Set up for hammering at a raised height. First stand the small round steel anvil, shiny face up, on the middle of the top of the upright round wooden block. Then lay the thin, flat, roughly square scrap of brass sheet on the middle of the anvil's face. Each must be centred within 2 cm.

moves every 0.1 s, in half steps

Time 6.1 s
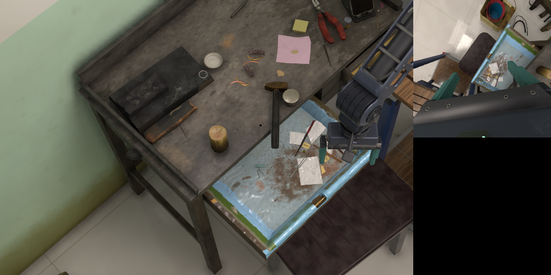C562 R547889431495599488400495505110e631768511

hold
R497504510494504504500
R492512526485512511500
R487518541477520517500
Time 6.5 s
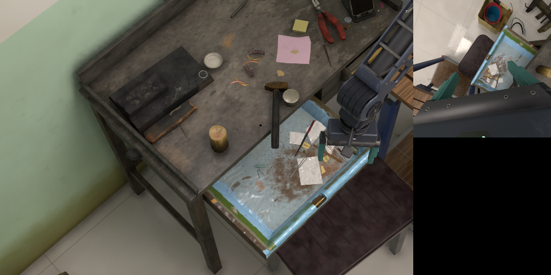C562 R546890434490598483401492509110e632767513

R485518545475524518496
R485518545473526520500
R485516543473526520497
R485518543473526520500
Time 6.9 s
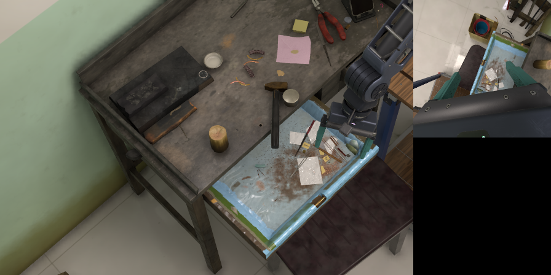C562 R544894442475592469405483527103e636763520

R483516543473526520497
R485516541475528520500
R485514541475530518497
R485514541477530519500
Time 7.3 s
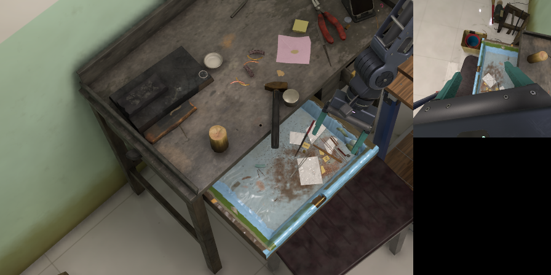C562 R541896449458582461414478546097e638762526

R483514545477530519497
R485514543477530519500
R485514545477532519497
R487514545477532517500
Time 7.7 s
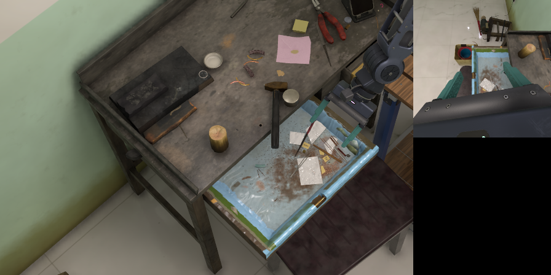C562 R538899457442570460428477565091e633762535

R487514545479534517497
R487514549479534515500
R487516547481534515496
R487516553481536513500
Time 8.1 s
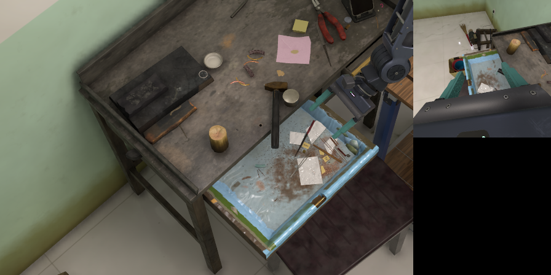C562 R536902466428560465445481581084e628763538

R487518551483536513497
R488518555483538511500
R486520557483538509496
R488520559486540507500
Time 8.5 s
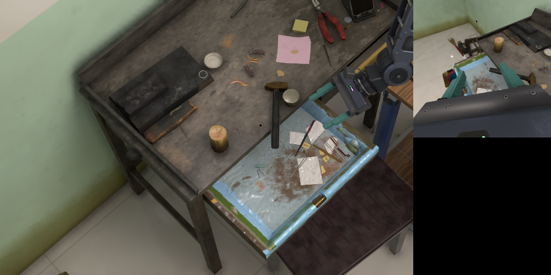C562 R533905476417552478467488594077e623766537

R488524561488540507496
R488524561488542505500e471516482
R488526565488542501497
R488528567490542499500
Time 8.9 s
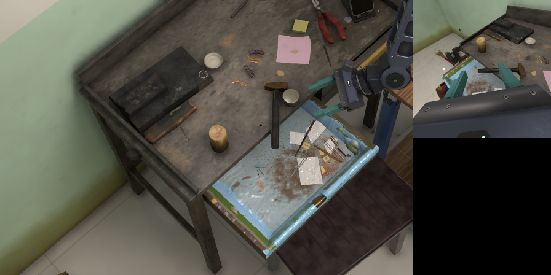C562 R531910487413549496492495600070e617769535

R488532569492542497500
R488536569492542495500
R485540571492542494500
R483546571495542492500
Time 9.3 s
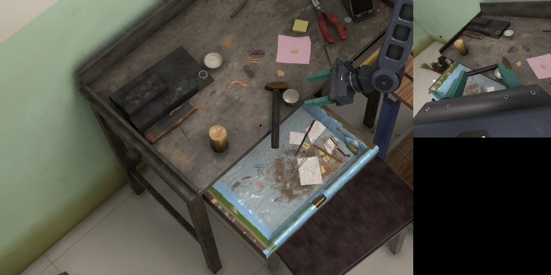C562 R528916500416551516518500598070e611772534

R481556573495540488500
R480564565497534488500
R477568553497524492500
R478560533498514496500
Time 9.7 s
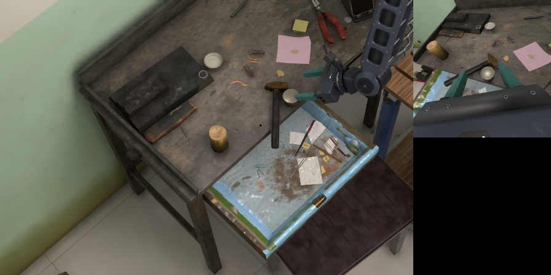C562 R525928511424557530537500593070e601779534

R481544519
R490526507
R496514504
hold
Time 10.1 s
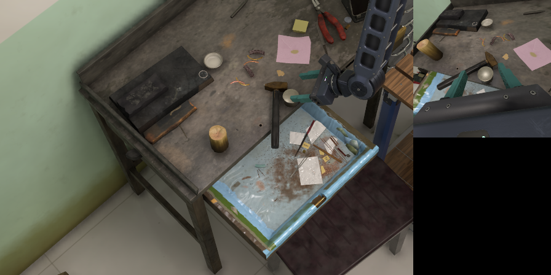C562 R523933513424557531538500592070e595783534

hold
R500500500
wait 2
R494516502
R488534505
R479556509
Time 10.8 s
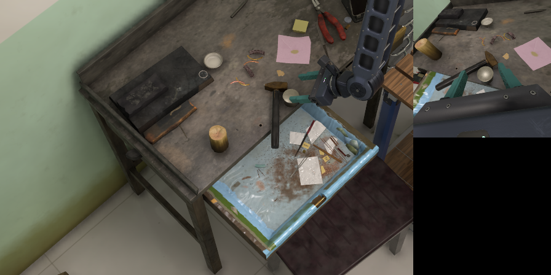C562 R522935513424557531538500592070e592785534

R477564511e444550490
R479564511
R484558507
R488544505
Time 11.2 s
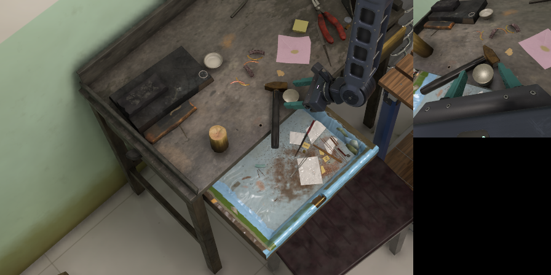C562 R518946515424557531538500592070e582794533

R492532503
R496516502
hold
hold
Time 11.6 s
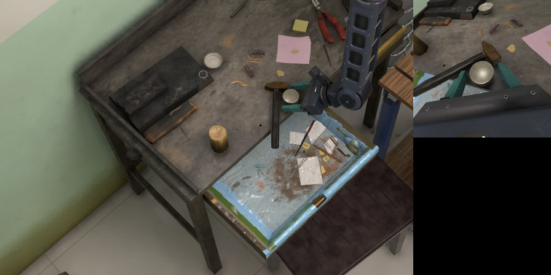C562 R517951515424557531538500592070e579798533

R500500500500500500460
R500500500500500500460
R500500500500500500460
hold
R500498500500500500460
R500498500500500500490
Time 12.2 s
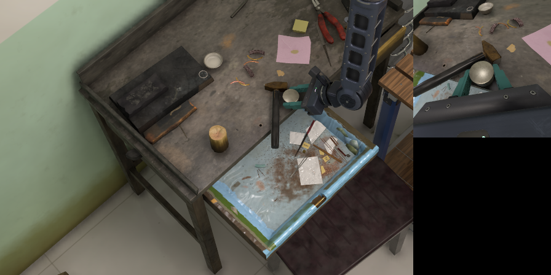C562 R517951515424557531538500592047e579798533

R500498500500500500490
R500498500500500500490
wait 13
R502478500
R500456498
R498424498500498500500
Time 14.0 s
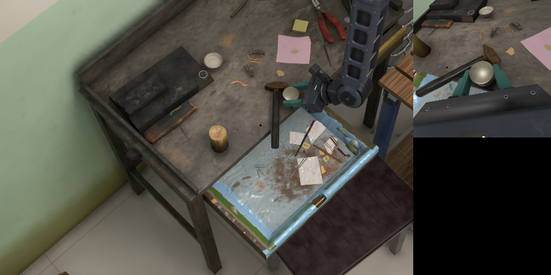C562 R517946515424557531538500593047e581796533

R492408494500496500500
R475394482502486500500
R450398467500476500500
R423422449500468500500
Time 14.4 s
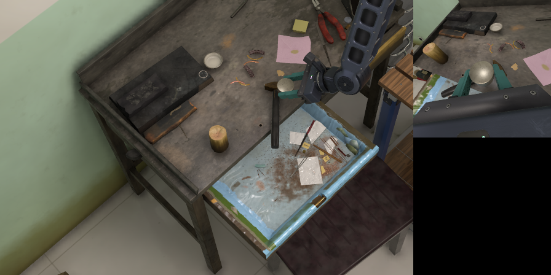C562 R511929511422558524529500596047e594783537

R404450436500464500500e507494510
R390476427500462500500e478516507
R390488427500462502500e465528508
R400494433500466502500e461532508
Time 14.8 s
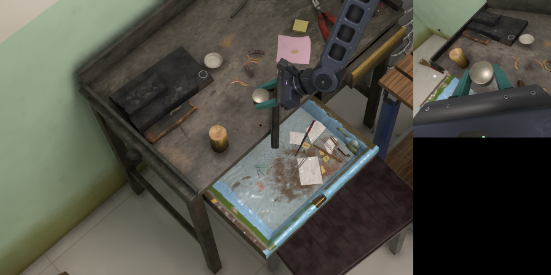C562 R492924499419558505506500600047e593784539

R415494442500472502500e464530506
R439496458500482500500e474522502
R460496471498488500500e482516501
R479498483e490510499
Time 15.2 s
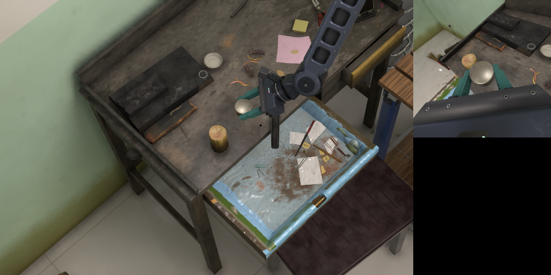C562 R481924491419558496495500600047e588788539

hold
R496498498
hold
hold
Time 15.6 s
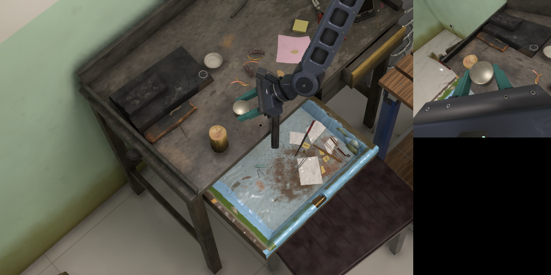C562 R480924491419558495495500600047e587789539

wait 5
R500500498
hold
hold
hold
R487498491
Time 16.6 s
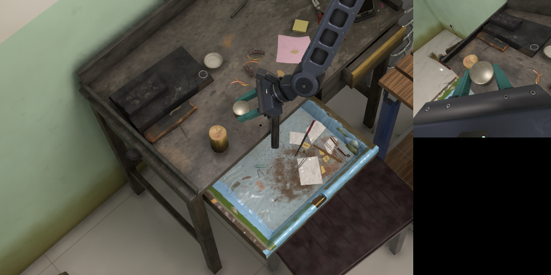C562 R480924491419558495495500600047e587789539

R469500482
R450502469
R438504464
R432508460
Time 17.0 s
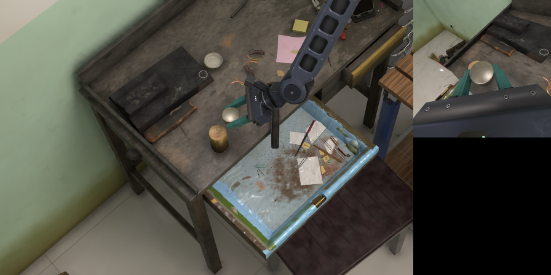C562 R473925486419558495495500600047e583793536

R434514462
R450522469500500502500
R465528480e471536478
R483528489
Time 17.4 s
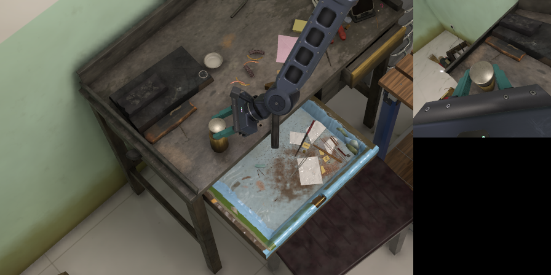C562 R462929480418558496495500600047e577800532

R494522494
R500510500
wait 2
R500504500500500500522
hold
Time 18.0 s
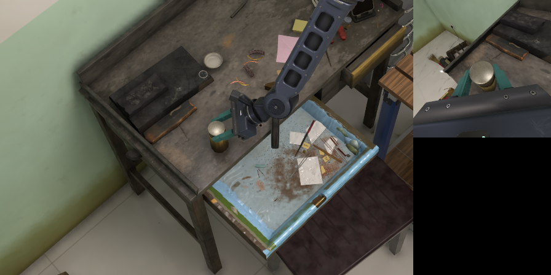C562 R462931479418557495495500600047e575802531

hold
hold
hold
hold
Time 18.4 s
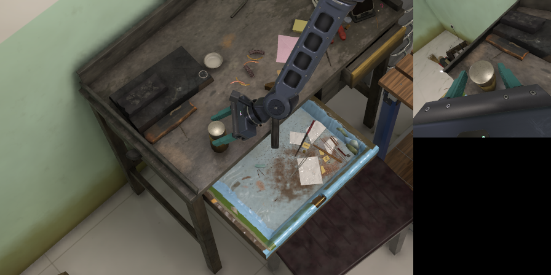C562 R462932479418557495495500600069e575803531

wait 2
R522490503
R546482505502500498500
R575474517506498498500
R588474528514496497500
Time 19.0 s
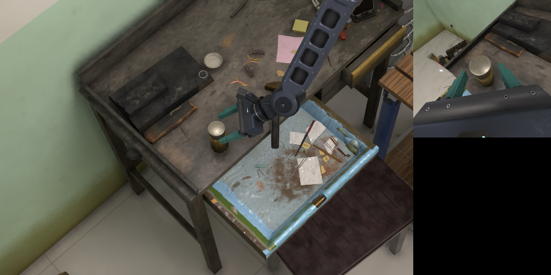C562 R469929480418558496494499600069e579798532

R589480548524492496500
R578486561534490494490
R562496572541488493500e552458477
R549500573545488491480
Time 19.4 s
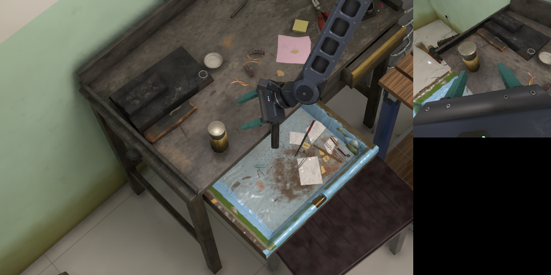C562 R483927491420560502488481598068e589789531

R541504573545488489500
R537504573545488489492
R534504570543488489500
R534504566543488491491
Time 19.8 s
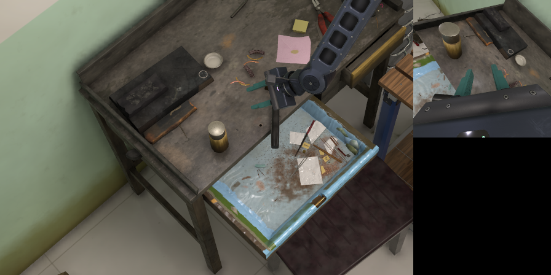C562 R490927504423563513479456587041e595784527

R534504566543488489500
R534504564543488489491
R534502566543488489500
R534504566543490489500
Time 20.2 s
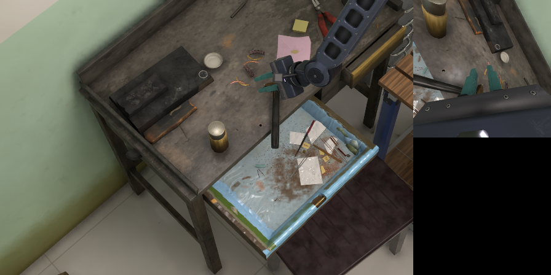C562 R495928514426563522470439573023e598782523

R536508570543490489500e510498475
R536516568543490487500
R537526573543490487500
R536534570541490487500
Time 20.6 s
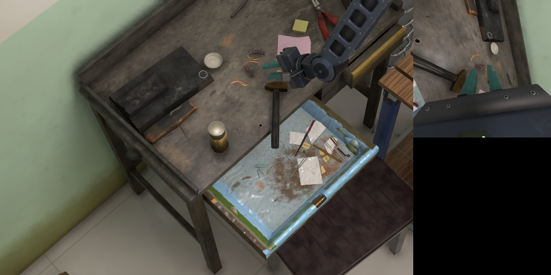C562 R502930528429560535459423550023e599783519

R536542570537490488500
R532546564531492490500
R525542548520496493500
R516530533
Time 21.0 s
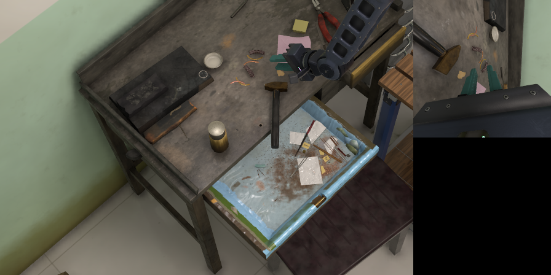C562 R508937539430557543452418532023e594788517

R509516517
R505508508
R502502502
hold
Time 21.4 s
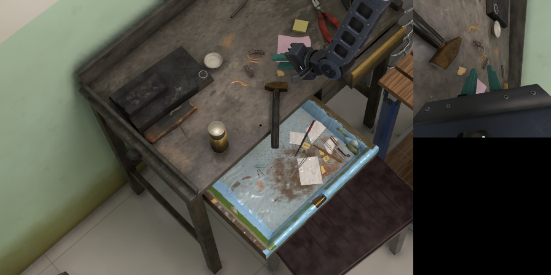C562 R509941542430557544452418530023e592789517

hold
hold
R500500500
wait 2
R496516504
R494532506
R492544505e465536490
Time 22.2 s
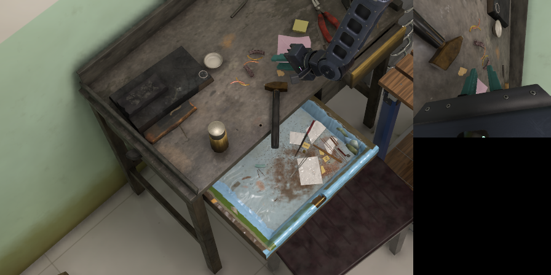C562 R509943543430557544452418530023e590791517

R496544504e467536488
R498534502
R500526502
hold
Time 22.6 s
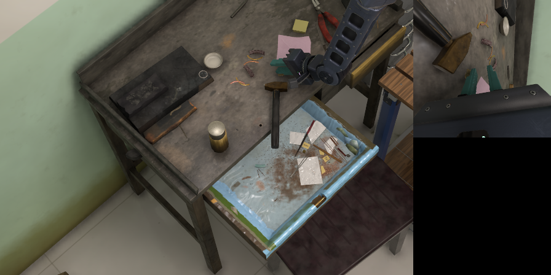C562 R508949543430557544452418530022e585796516

hold
hold
R506506496
R512506493
R523506487
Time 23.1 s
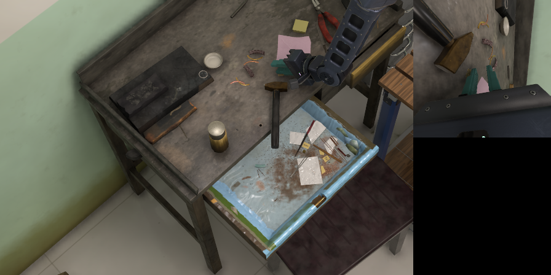C562 R509950543430556544453417530021e585796515

R529506484
R533506480
R533506480
R533506478
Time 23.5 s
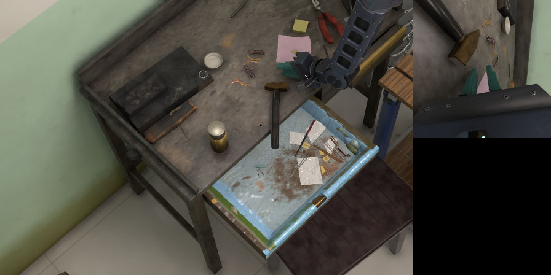C562 R514950540430556544453417530021e587796514

R531506478
R531506478
R531506480
R531506478
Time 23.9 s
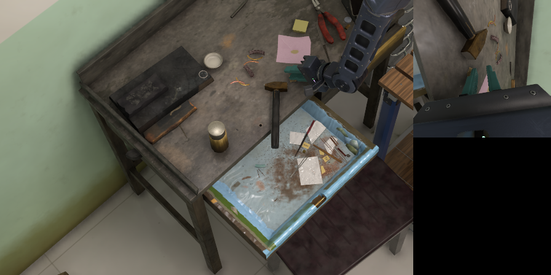C562 R519950536430556544453417530021e588795512

R531506478
R532506476
R532506476
R532506476e511498479
